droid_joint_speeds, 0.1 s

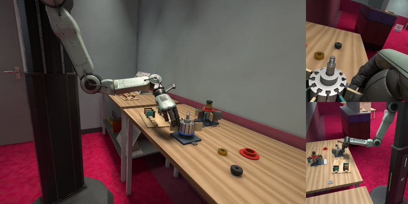R joints -55 14 86 -45 -85 99, 526 377 85, 30 20 -93, 77 -63 11, 0, tips 19 45 148, 30 65 150, 7 65 149, -13 52 67. Torso joints 768. Base. Camera 923 -236 372, -66 71 -24, 73 69 6

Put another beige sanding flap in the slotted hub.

[0.00, 0.00, 0.00, 0.00, 0.00, 0.00, 0.98, 0.000, -0.020, 0.005, 0.000, 0.015, 0.005, 0.000, 0.010, 0.005, 0.000, 0.000, 0.000, 0.000, 0.000, 0.000, 0.00]
